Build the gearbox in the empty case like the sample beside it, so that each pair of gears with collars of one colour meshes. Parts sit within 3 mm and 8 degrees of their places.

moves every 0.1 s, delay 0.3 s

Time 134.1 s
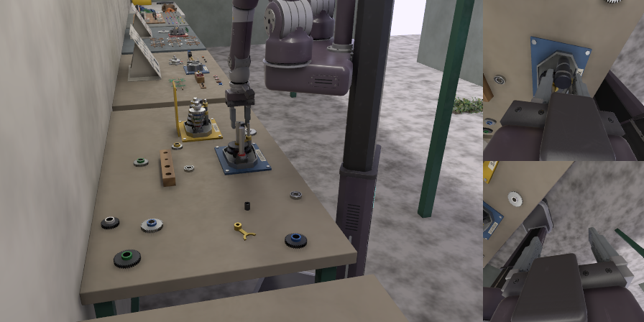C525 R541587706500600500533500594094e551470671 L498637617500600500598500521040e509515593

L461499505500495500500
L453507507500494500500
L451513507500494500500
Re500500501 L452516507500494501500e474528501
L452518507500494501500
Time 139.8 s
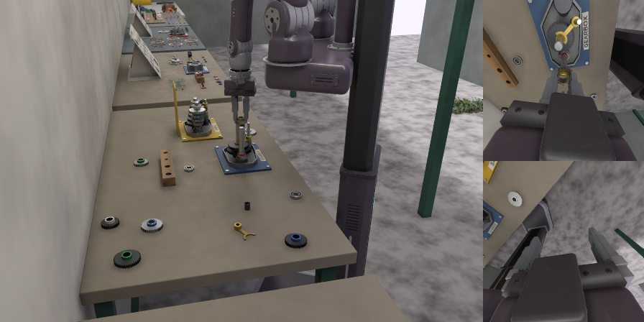C525 R541587706500600500533500594094e551470672 L499621588500600500599500483024e509496575

L501509498
L500508498
L499506499
L500506499
L500505499
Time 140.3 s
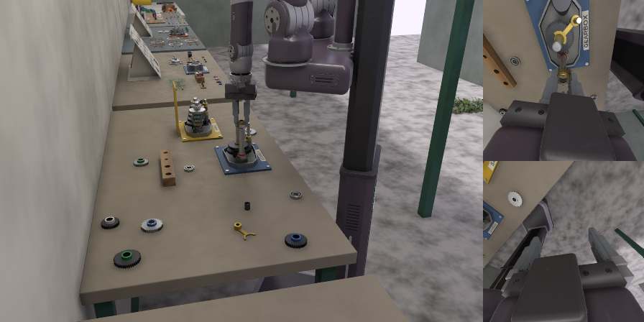C525 R541587705500600500533500594094e551470672 L499624588500600500599500483024e508499576

L500505498
L500505498
L500505499
L501505499
L501505499
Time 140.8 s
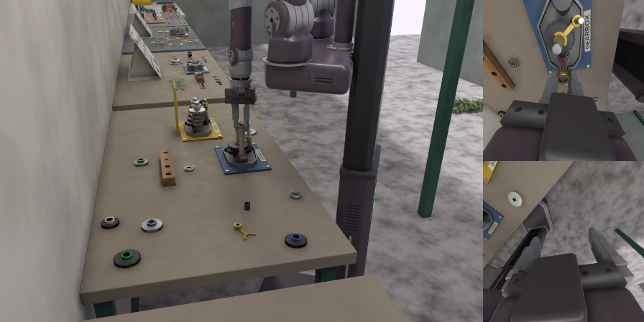C525 R541587706500600500533500594094e551470672 L499628588500600500599500483024e506502577

L500505499
L500508499
L500511498
L500518499
L500525499
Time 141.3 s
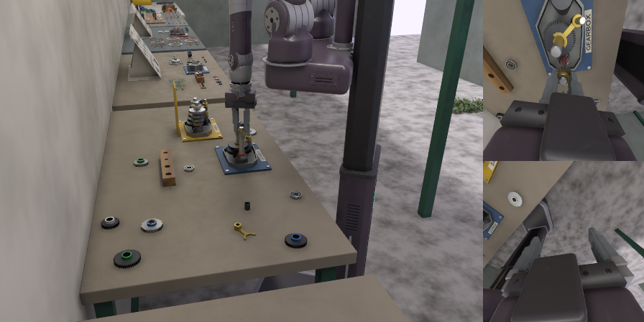C525 R541587706500600500533500594094e551470672 L499631588500600500599500483024e506505578

L500527499501500501500
L500525499
L500517499
L500509499
L500504499
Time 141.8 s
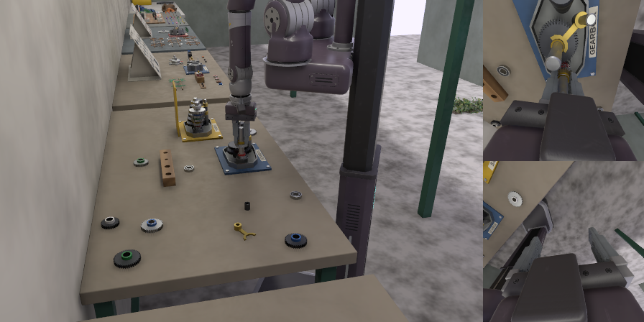C525 R541587706500600500533500594094e551470672 L499643588500600500599500483024e505516579

L500501499500500500500
hold
hold
L500499499
hold
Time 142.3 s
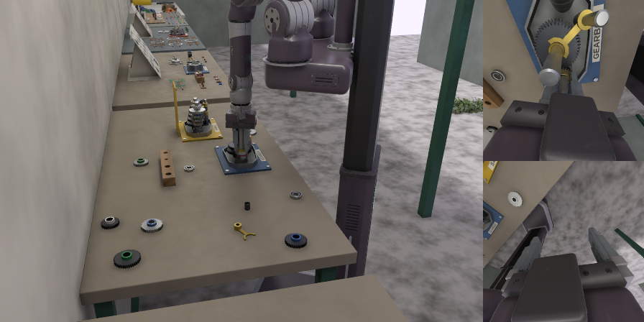C525 R541587706500600500533500594094e551470672 L499648588499600500599501483024e505522579

hold
hold
L500500499500500500510
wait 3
L500496499
L501489498
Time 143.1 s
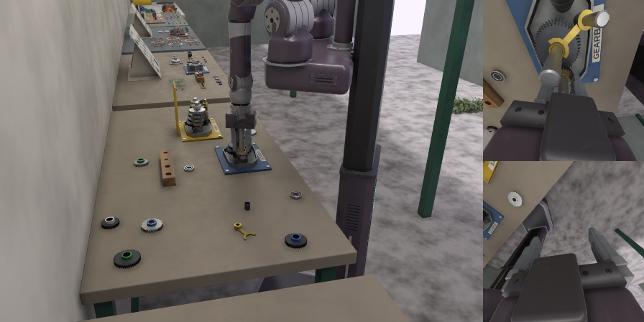C525 R541587706500600500533500594094e551470672 L499648588500600500599500483034e505522580

L501477498
L500463499
Re500500499 L499455498e498456501
Re500500498 L498460495e496460500
Re500500498 L492470489500498500500e491470494
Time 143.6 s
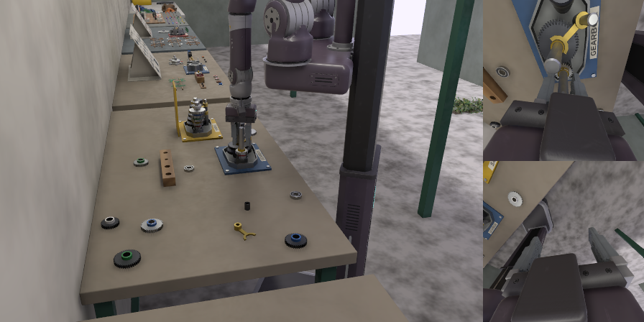C525 R541587706500600500533500594094e551470672 L499640588499600500599501483034e505516579

L481480478500496500500
L472489468500495499500
L467497461499494499500
L470501464499494500500
L483500479
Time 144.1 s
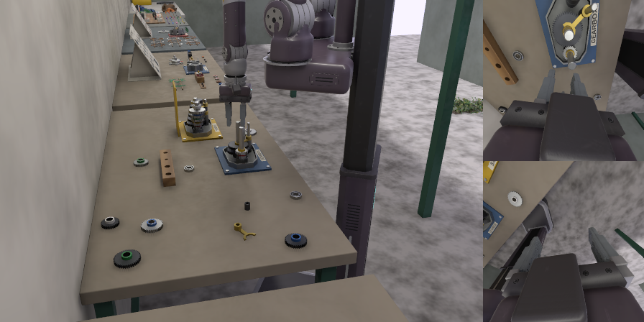C525 R541587706500600500533500594094e551470671 L493623581499600501599501487034e501498575

hold
L500499500499500501504
L491502489500498501500
L477505471500495500500
L469509458500493500500
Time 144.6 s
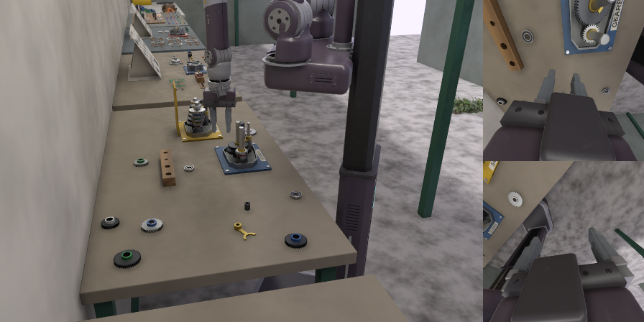C525 R541587705500600500533500594094e551470671 L483624570500600500600500493034e491497565

L467510454500493500500
L468510454499493500500
L470510454499493500500
L471510453499493501500
L471510453499493501500
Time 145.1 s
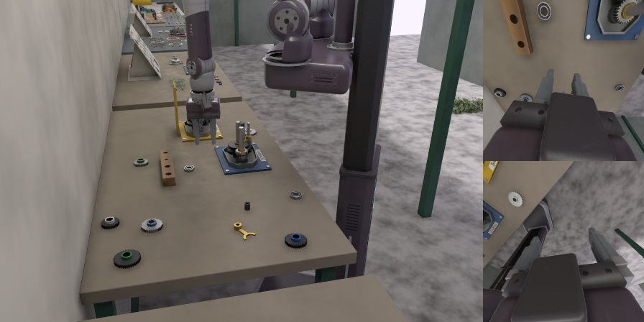C525 R541587705500600500533500594094e551470671 L470628551500600501600500503038e479501552

L475509458499493501500
L481507466499495500500
L484505472499496500500
L485504474499496501500
L487504475499497501500
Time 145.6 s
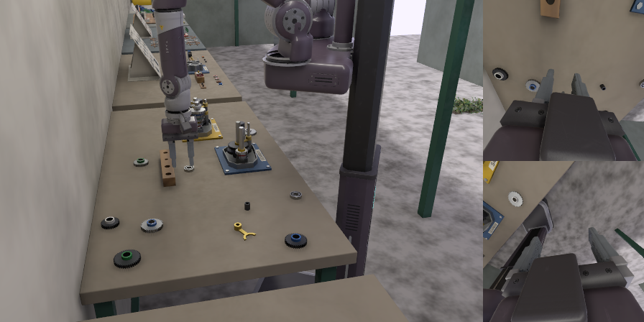C525 R541587705500600500533500594094e551470671 L456634528500600501599500516038e465507530

L490504478500497500500
L490504479500497500500
L489503479501497500500
Re501502498 L488503479501497500500e505508486
L485507470502496499500e508514482
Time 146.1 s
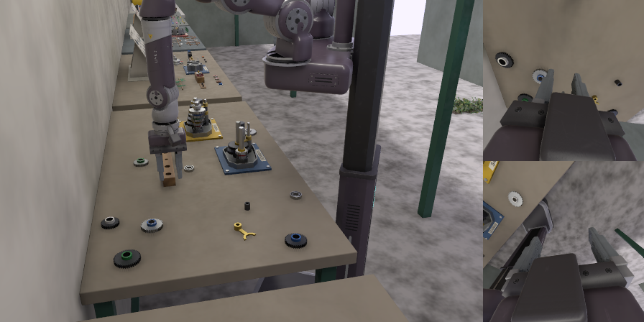C525 R541587705500600500533500594094e551470671 L450637515500600499598501522038e460510519

Re502503493 L481508457502494499500e508510487
L480509449501493501500
L482511448500493501500
L483511448500493500500
L485511447499493500500
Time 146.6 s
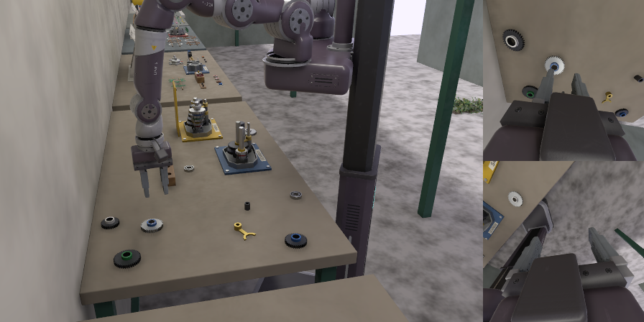C525 R541587705500600500533500594094e551470671 L442640497500600500595500530038e462516509

L487512448499494500500
L487513451499494500500
L491514463499495501500
L496514477498497501500
L499509489
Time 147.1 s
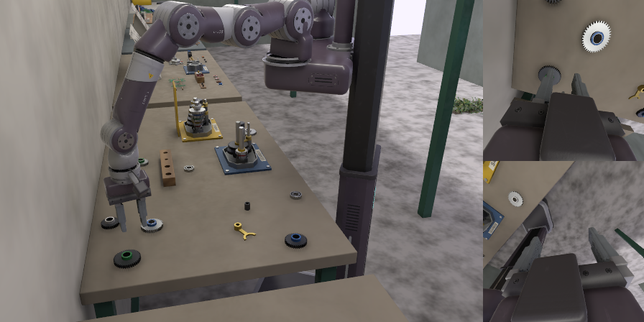C525 R541587705500600500533500594094e551470672 L433647469500600501591499542038e467533495

L501503497499499500500
hold
L501499501
hold
hold
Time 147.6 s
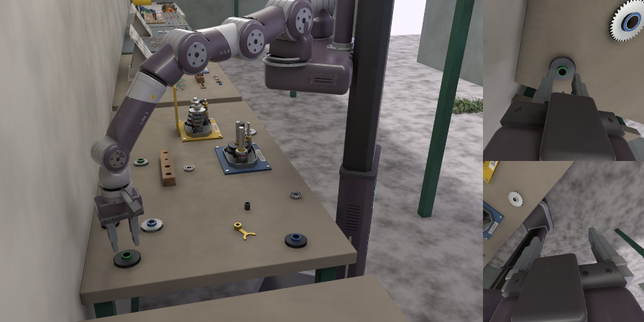C525 R541587705500600500533500594094e551470672 L431652460500600501589500546038e470547492

hold
L501499502
hold
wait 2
L501503499
L501507497
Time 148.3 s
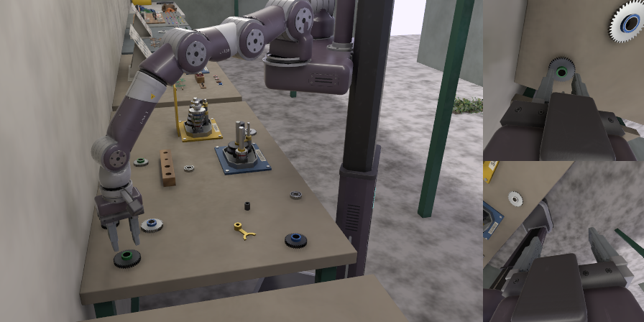C525 R541587705500600500533500594094e551470672 L431652460500600500589500546038e470547492

L501512498
L500514499
L500512500
L501507500
L501503500
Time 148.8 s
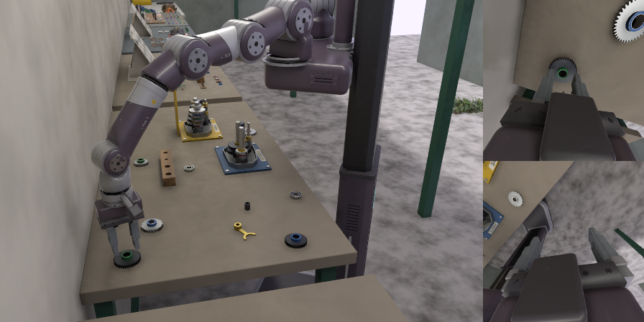C525 R541587705500600500533500594094e551470672 L431655460500600500589500546038e471551493

hold
L500499500
L500499500500500500462
hold
hold
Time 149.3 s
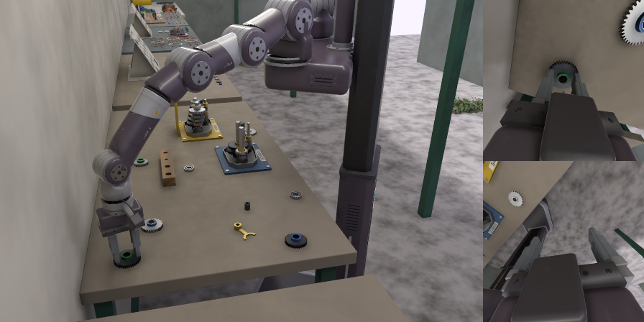C525 R541587705500600500533500594094e551470672 L431659459500600500589500546038e472557493

hold
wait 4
L502499501
hold
hold
hold
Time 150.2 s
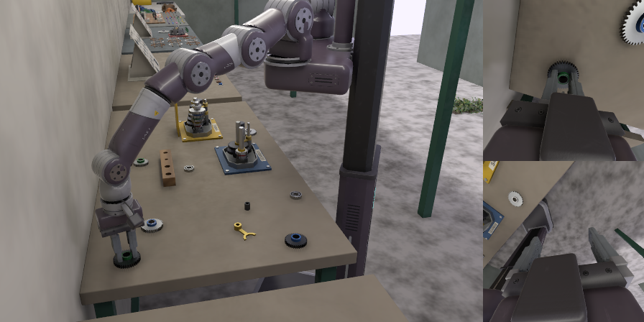C525 R541587705500600500533500594094e551470672 L431659459500600500589499546024e472558494

L502492502
L503485505
L508478517
L515475531
L521475540500500500500
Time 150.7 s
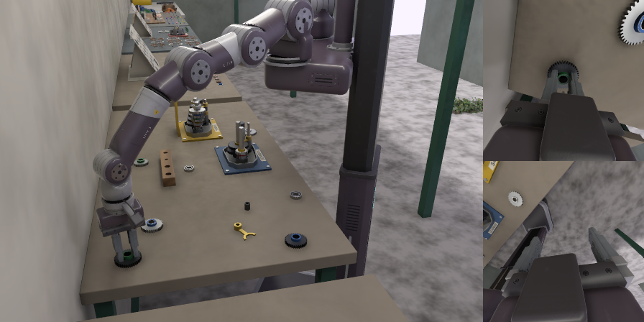C525 R541587705500600500533500594094e551470672 L431658460500600500589500546024e471555493

L523480546
L524483548
L523485547
L524486547
L524487547
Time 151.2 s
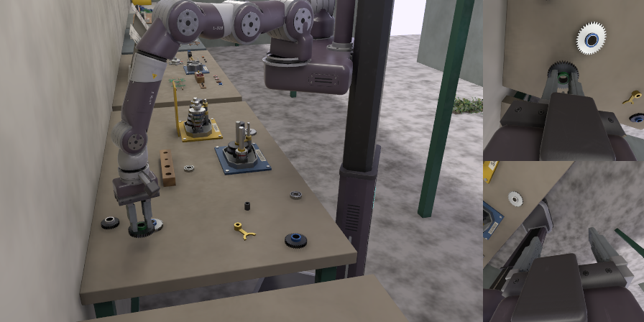C525 R541587705500600500533500594094e551470672 L439647476499600499589501546024e467529496

L524486547
L523486547
Re500500501 L523487547e497485531
Re500500501 L523487546500499500500e499487534
L523487546
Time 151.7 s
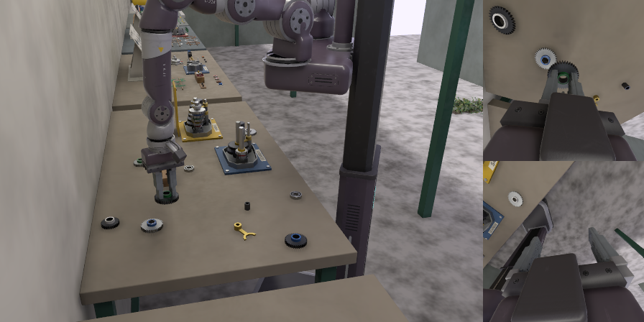C525 R541587705500600500533500594094e551470672 L451640502499600500589501546024e463514508

L524486547
L524487547
L523487546
L522487545
L523487546
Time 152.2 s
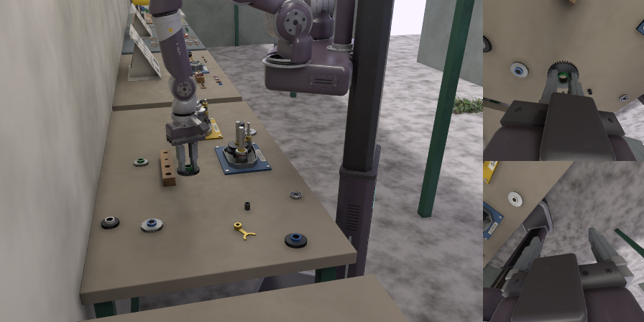C525 R541587705500600500533500594094e551470672 L462634528499600499588501547024e461507528

L523488546
L523488545
L522487545
L523487545501499499500
L522488545
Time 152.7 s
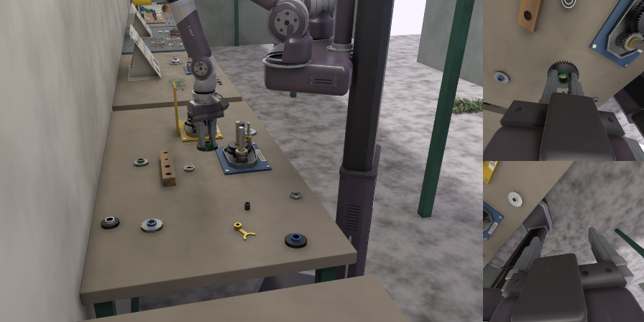C525 R541587705500600500533500594094e551470672 L474627554499600499588501547024e464501556

L522488546
L522489546500500500500
L521492545
L520497542
L517502537
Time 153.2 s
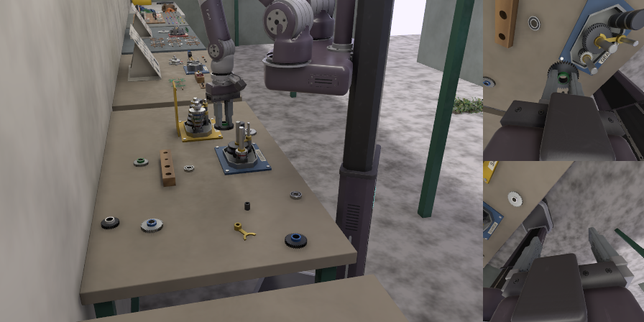C525 R541587706500600500533500594094e551470672 L486620579499600500588501548024e481494584

L510508524
L504510512
L501507504
hold
L501499499
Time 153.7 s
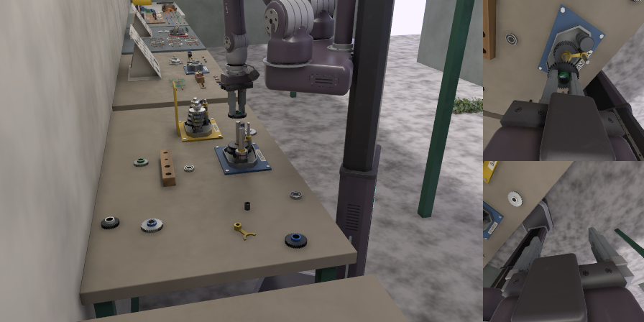C525 R541587706500600500533500594094e551469672 L496620600499600499588501548024e497493598

hold
hold
hold
L500499498
L499500497
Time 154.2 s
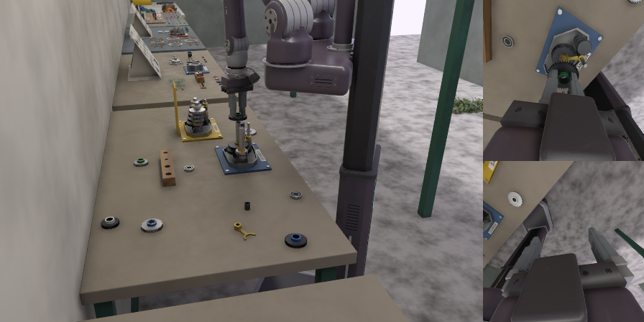C525 R541587706500600500533500594094e551469672 L496622602500600500588500548024e497495600

hold
hold
hold
L502503499501500500500
L502507498
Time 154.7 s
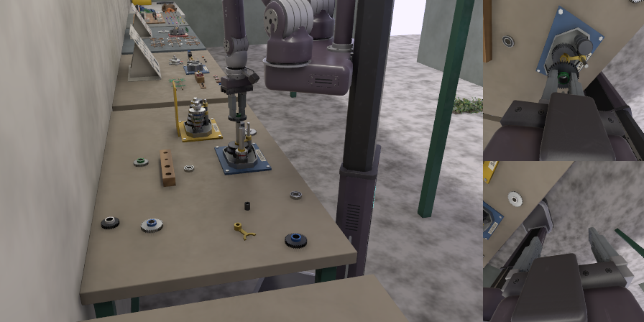C525 R541587706500600500533500594094e551469672 L496622601500600500588500548024e497495600

L501506498
L501504499
L501505499
L501505499
L500504499
